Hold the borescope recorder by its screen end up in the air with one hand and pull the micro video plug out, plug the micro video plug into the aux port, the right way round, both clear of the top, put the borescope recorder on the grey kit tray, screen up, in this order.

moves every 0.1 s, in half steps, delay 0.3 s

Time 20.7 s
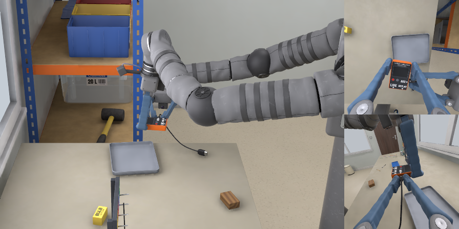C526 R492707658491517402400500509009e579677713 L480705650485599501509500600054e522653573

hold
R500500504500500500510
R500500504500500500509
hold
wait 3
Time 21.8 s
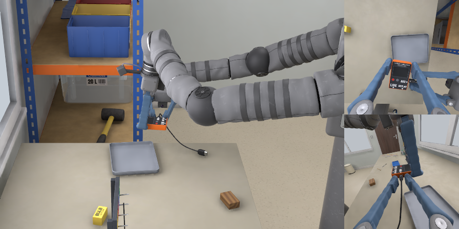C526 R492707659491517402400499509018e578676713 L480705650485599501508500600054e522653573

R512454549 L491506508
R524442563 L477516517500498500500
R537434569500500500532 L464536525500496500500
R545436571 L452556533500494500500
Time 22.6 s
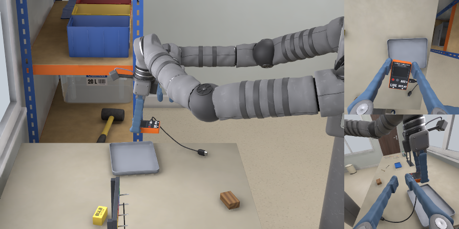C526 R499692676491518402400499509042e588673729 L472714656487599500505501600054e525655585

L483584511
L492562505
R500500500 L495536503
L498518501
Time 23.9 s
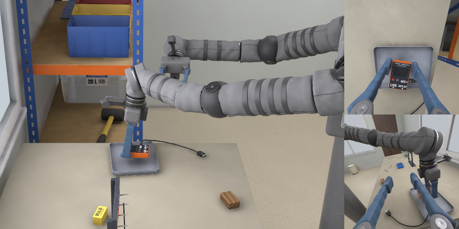C526 R502689680492518402400500508050e590672732 L466737659485599500503500600054e532660599

L500522500
L500514500501500502500
L500508500
hold
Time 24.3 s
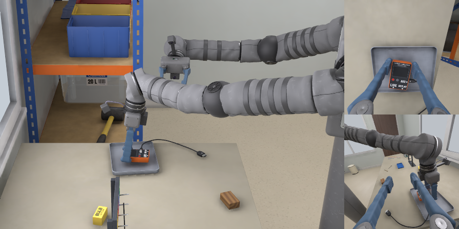C526 R502689680492518402400500508050e590672732 L466741659485599500503501600054e534661601

hold
L500502500500500500511
hold
hold
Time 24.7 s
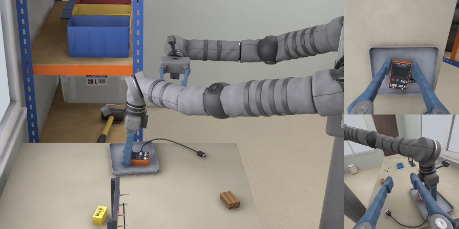C526 R502689680492518402400500508050e590672732 L466743659485599500503500600054e534662601

hold
L500498500
L500490500
L502478499
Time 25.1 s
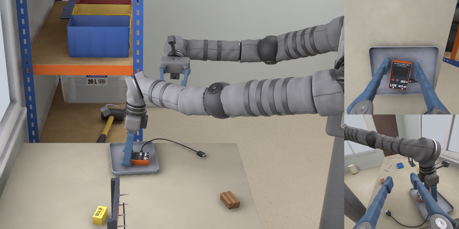C526 R502689680492518402400500508050e590672732 L466743659485599500503500600065e534662601

L504452500
L507426500
L510400501e471470462
L512388500
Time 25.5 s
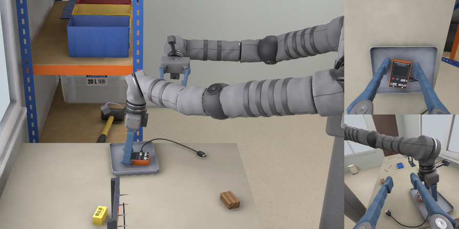C526 R502689680492518402400500508050e590672732 L467740659485599500503500600065e532662598

L511396498
L509418499
L504452500
L503478501
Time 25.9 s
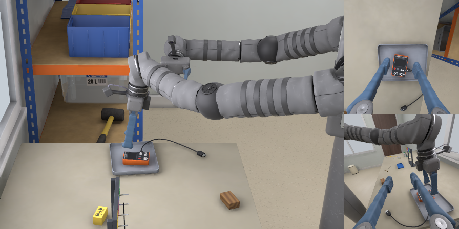C526 R502689680492518402400500508050e590672732 L468722659484599501503500600065e527657591

hold
hold
hold
hold
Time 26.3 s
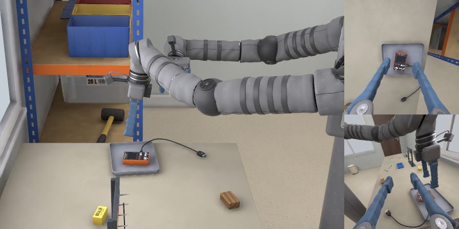C526 R502689680492518402400500508050e590672732 L469716659485599500503500600065e527654590

hold
hold
hold
hold
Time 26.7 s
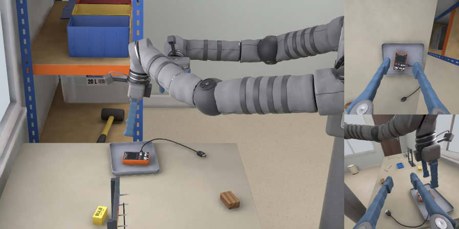C526 R502689680492518402400500508050e590672732 L469716659485599500503500600065e527654590

hold
hold
hold
hold
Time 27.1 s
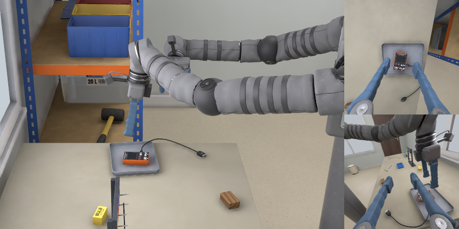C526 R502689680492518402400500508050e590672732 L469716659485599500503500600065e527654590

done
